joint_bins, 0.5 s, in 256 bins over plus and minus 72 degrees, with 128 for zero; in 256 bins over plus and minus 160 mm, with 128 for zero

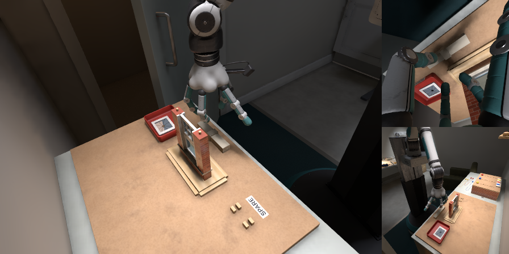R joints 16 45 101 1 33 -29, 574 -149 130, 0 1 -100, 98 22 0, 54, tips 0 -35 146, 111 -36 131, 20 28 147, -20 28 146, -111 -36 131. Torso joints 860. Camera 747 347 551, -16 -72 -67, -94 31 -11

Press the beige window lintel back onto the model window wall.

128 141 123 128 120 128 87 128 128 128 128 128 128 128 128 128 128 128 128 128 128 128 128
